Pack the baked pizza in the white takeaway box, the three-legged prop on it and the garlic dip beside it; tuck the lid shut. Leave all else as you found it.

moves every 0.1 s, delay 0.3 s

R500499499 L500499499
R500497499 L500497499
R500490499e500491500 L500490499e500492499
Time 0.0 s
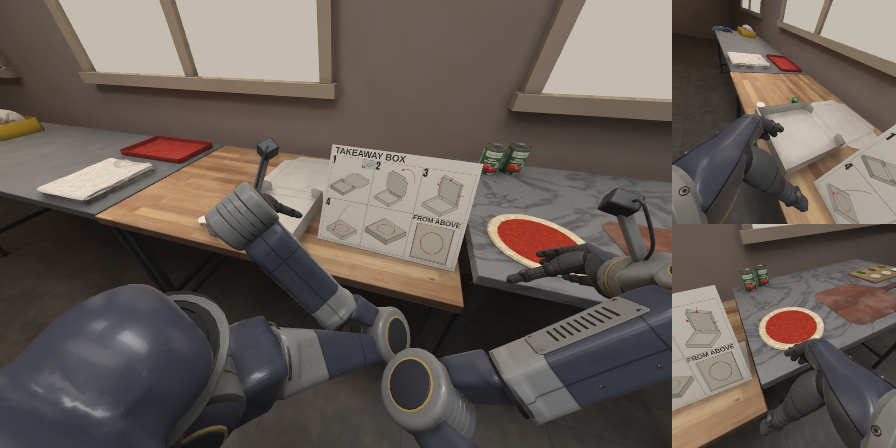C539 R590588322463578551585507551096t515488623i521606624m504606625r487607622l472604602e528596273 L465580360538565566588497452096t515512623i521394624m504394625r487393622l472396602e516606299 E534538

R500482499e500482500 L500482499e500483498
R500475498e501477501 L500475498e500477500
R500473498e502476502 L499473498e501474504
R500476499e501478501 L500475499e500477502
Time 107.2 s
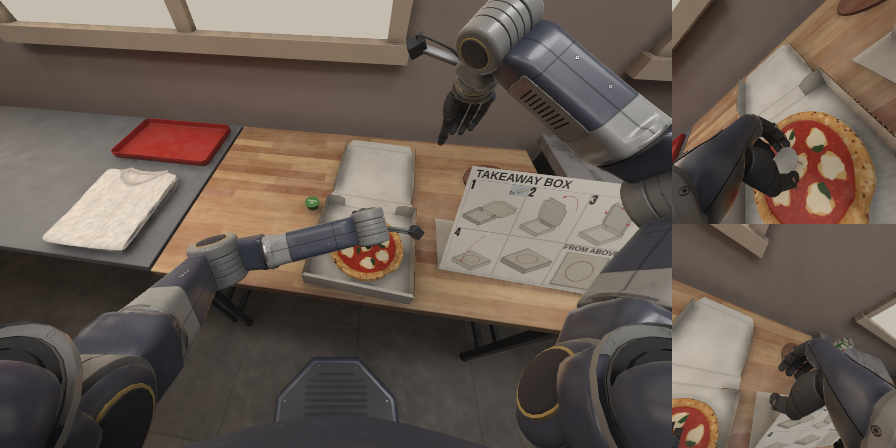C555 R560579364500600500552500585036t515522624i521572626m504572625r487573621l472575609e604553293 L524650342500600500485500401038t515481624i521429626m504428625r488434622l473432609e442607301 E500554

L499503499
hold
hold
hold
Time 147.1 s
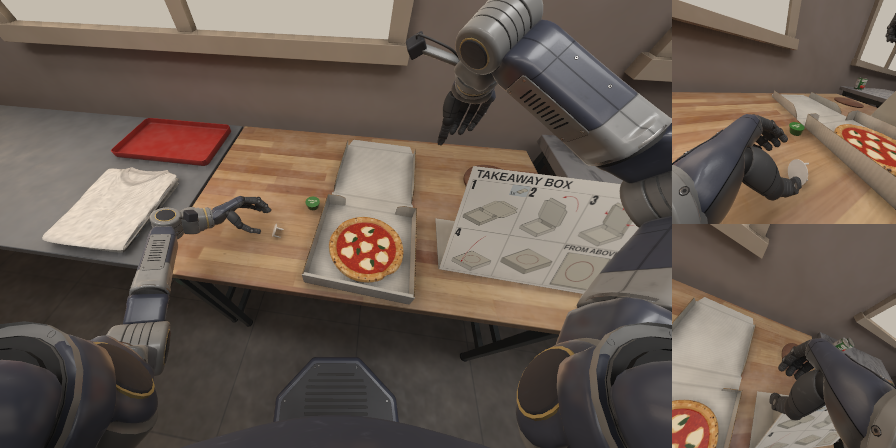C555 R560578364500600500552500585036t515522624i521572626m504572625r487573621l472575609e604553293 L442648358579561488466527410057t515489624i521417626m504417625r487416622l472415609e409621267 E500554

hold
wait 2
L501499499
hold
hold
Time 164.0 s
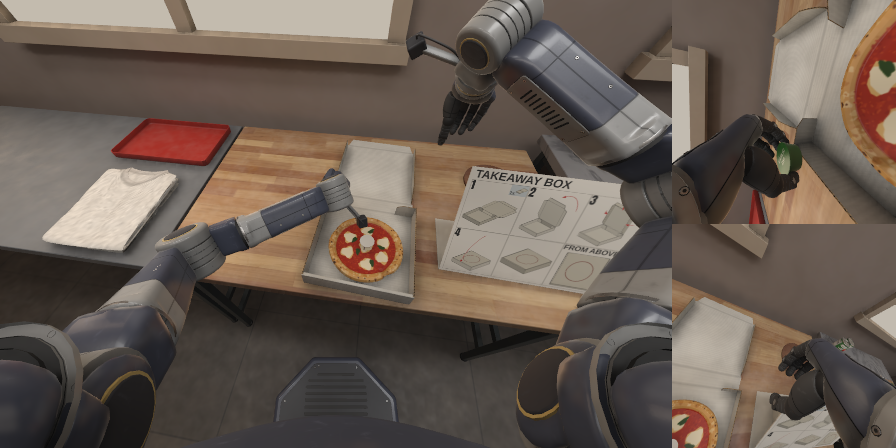C555 R560579364500600500552500585036t515522624i521572626m504572625r487573621l472575609e604553293 L496641373454582535439500421041t515482624i521426625m504425626r487432622l472429609e431602303 E500554

hold
hold
hold
L499502499
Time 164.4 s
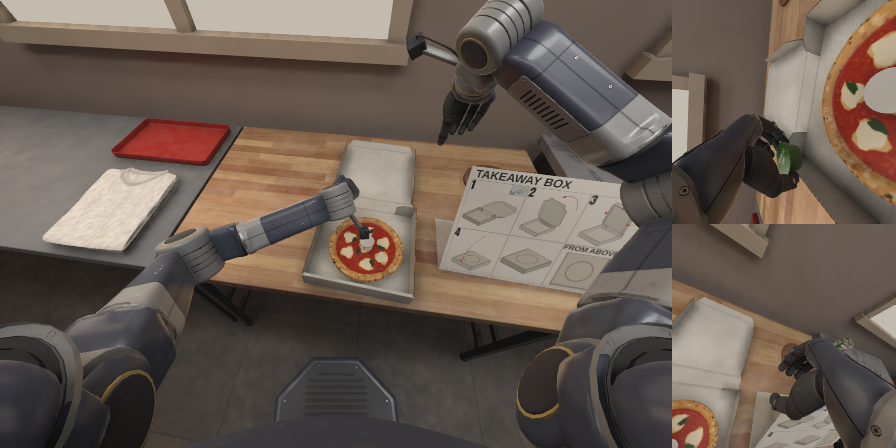C555 R560579364500600500552500585036t515522624i521572626m504572625r487573621l472575609e604553293 L500642370458582539432500427041t515482624i521426625m504425626r487432622l472429609e431603302 E500554

L499507499
L499514499
L500519499
L500521499
L499521498
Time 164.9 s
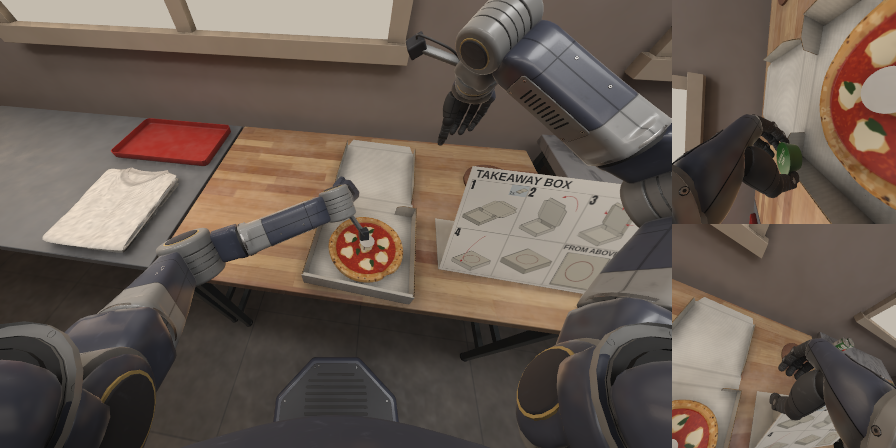C555 R560579364500600500552500585036t515522624i521572626m504572625r487573621l472575609e604553293 L500645370458582539432500427041t515482624i521426625m504425626r487432622l472429609e431604301 E500554

L499518498e501503498
L499514499
L499510500
L500508499
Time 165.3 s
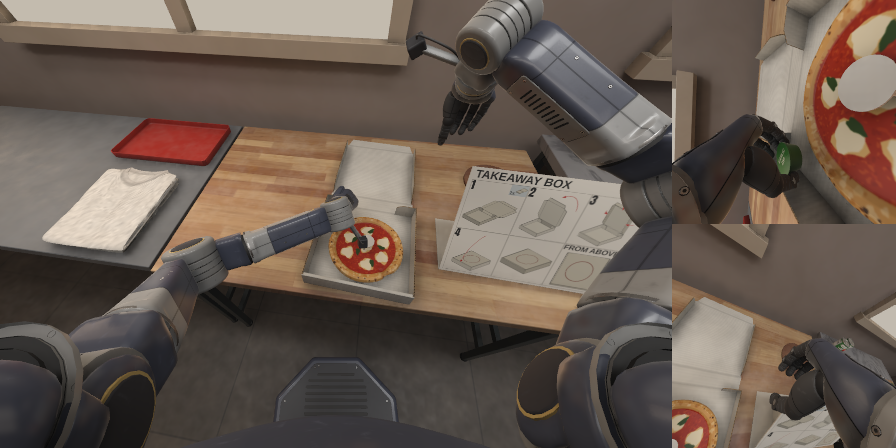C555 R560579364500600500552500585036t515522624i521572626m504572625r487573621l472575609e604553293 L500654370458582539432500427041t515482624i521426625m504425626r487432622l472429609e432607299 E500554

L500505499
L499503498
hold
L499499499
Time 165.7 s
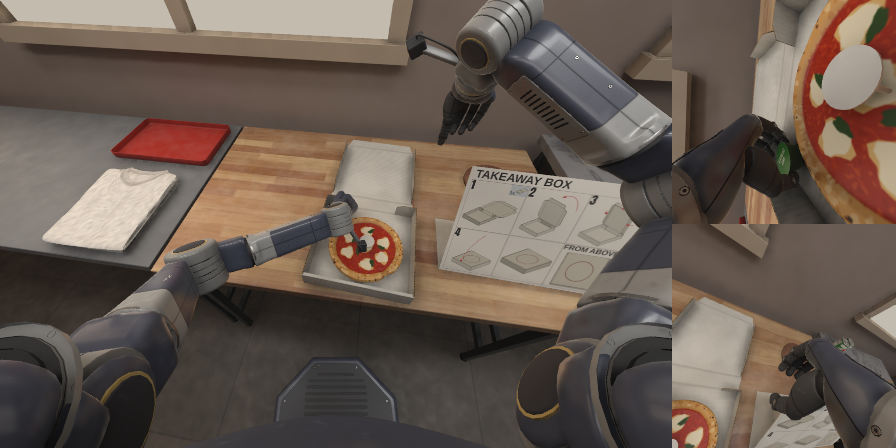C555 R560579364500600500552500585036t515522624i521572626m504572625r487573621l472575609e604553293 L500658370458582539432500427041t515482624i521426625m504425626r487432622l472429609e432608298 E500554

hold
hold
Lt501490499i499506499m500504499
Lt500496500i500502500m500502500
Lt500501500i500499500m500499500l500499500
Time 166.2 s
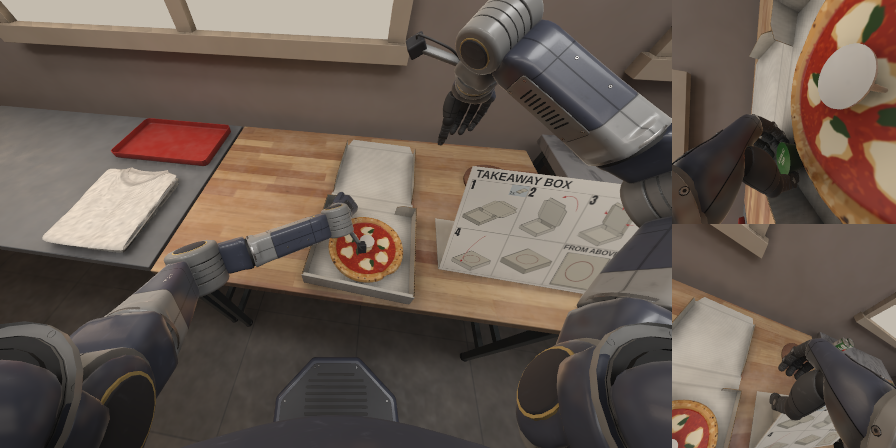C555 R560579364500600500552500585036t515522624i521572626m504572625r487573621l472575609e604553293 L500659370458582539432500427041t515482624i521426625m504425626r487432622l472429609e432608298 E500554

Lt500502500i500498500m500498500r500498500l500498500
Lt500503500i500497500m500497500r500496500l500496500
Lt500503500i500496500m500496500r500495500l500495500
Lt500506500i500493500m500493500r500488500l500487500
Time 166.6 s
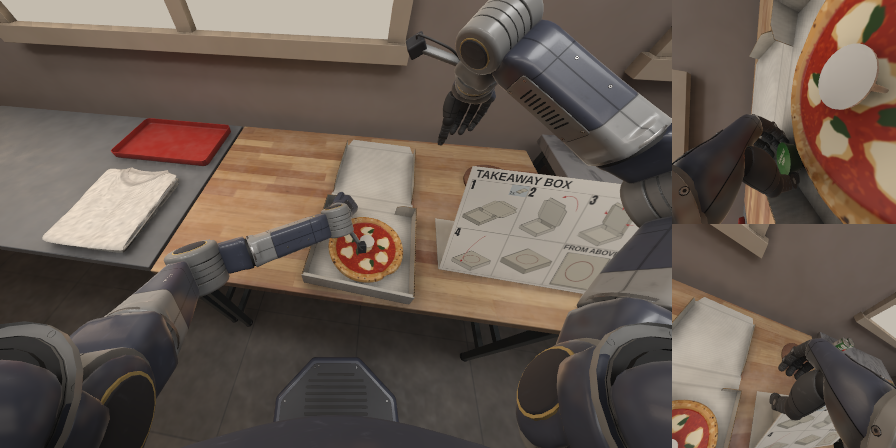C555 R560579364500600500552500585036t515522624i521572626m504572625r487573621l472575609e604553293 L500659370458582539432500427045t515484624i521424625m504424626r487431622l472428609e432608298 E500554

Lr500488500
Lt500503500i500497500
hold
hold
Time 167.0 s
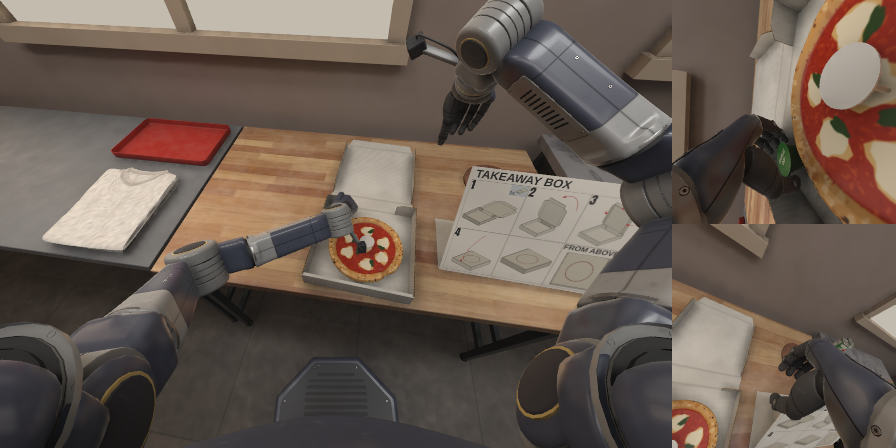C555 R560579364500600500552500585036t515522624i521572626m504572625r487573621l472575609e604553293 L500659370458582539432500427057t515489624i521417625m504417626r487419622l472415610e432608298 E500554

hold
hold
hold
hold
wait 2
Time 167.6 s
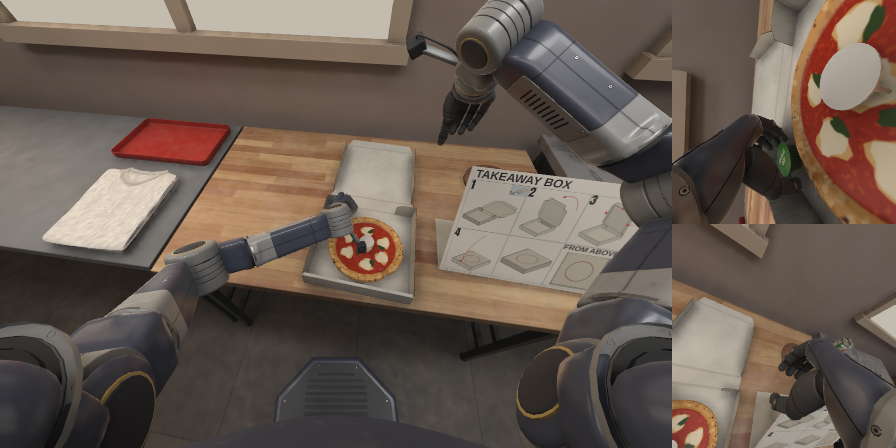C555 R560579364500600500552500585036t515522624i521572626m504572625r487573621l472575609e604553293 L500659370458582539432500427058t515490624i521417625m504416626r487416622l472414610e432608298 E500554

hold
hold
hold
hold
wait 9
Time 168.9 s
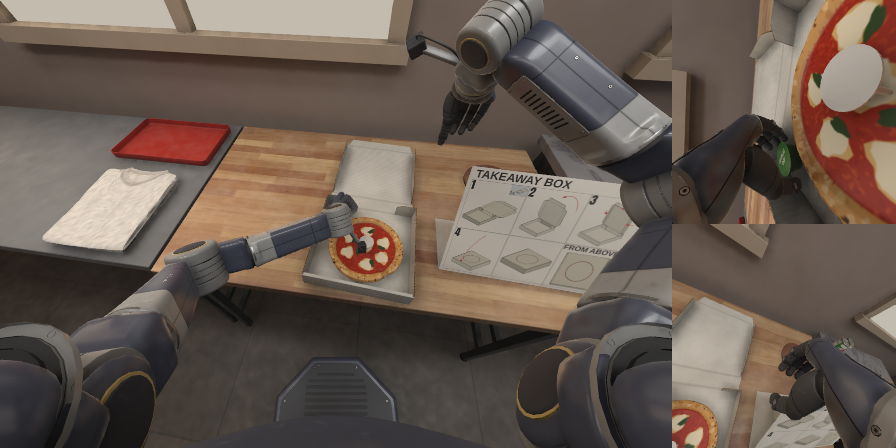C555 R560579364500600500552500585036t515522624i521572626m504572625r487573621l472575609e604553293 L500659370458582539432500427058t515490624i521417625m504416626r487416622l472414610e432608298 E500554

hold
hold
hold
hold
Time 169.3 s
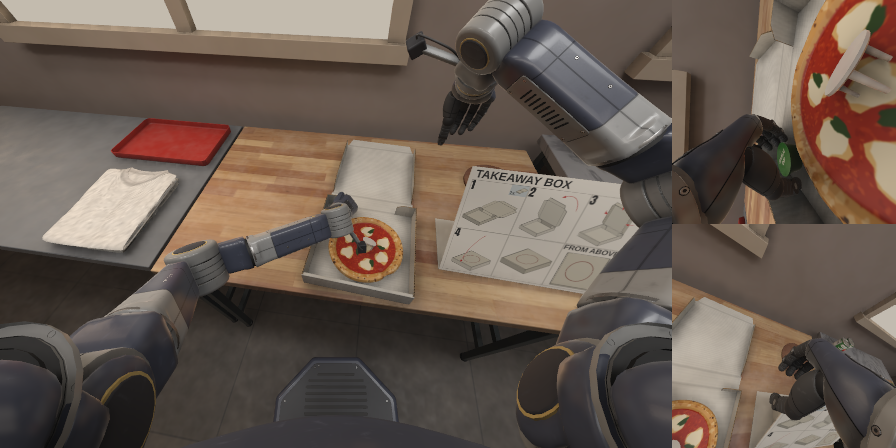C555 R560579364500600500552500585036t515522624i521572626m504572625r487573621l472575609e604553293 L500659370458582539432500427058t515490624i521417625m504416626r487416622l472414610e432608298 E500554

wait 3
L500496499
L500492499
L499484499
L499476499
